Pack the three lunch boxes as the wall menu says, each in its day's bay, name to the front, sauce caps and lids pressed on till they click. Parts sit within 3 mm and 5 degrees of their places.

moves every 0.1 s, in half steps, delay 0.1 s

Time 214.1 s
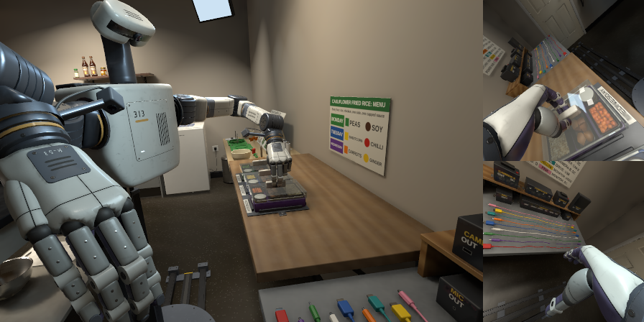C516 R466540305501600500583500445096t515488623i521606624m504606625r487607622l472604602e363505310 L526577460500600498492502600011t514465624i523439625m506440625r490457556l478458551e495515559

L503504507
L504502508
L500502507
L496502502
L494502498
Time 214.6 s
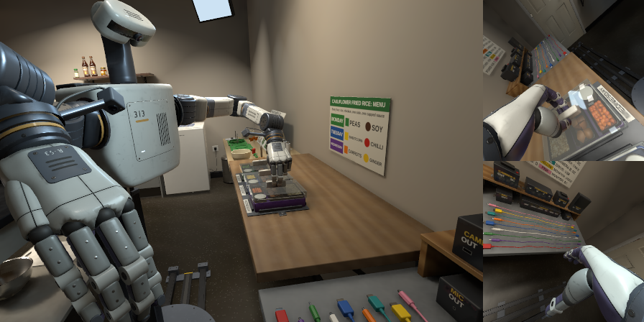C516 R466540305500600500583500445096t515488623i521606624m504606625r487607622l472604602e363506310 L526577461500600498491502600011t514465624i523439625m506440625r490457556l478458551e494515559

L495502494
L497502493e508496496
L500502493e509494494
L506500495
L508500498
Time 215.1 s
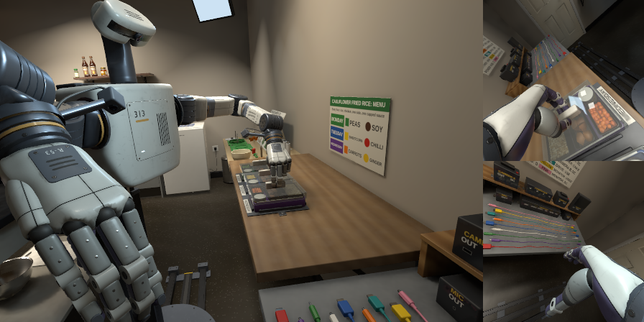C516 R466540305500600500583500445096t515488623i521606624m504606625r487607622l472604602e363505310 L525578460500600498491502600011t514465624i523439625m506440625r490457556l478458551e495514559

L508500503
L507500505
L501502503
L497502501
L497502501t499483495i500508498
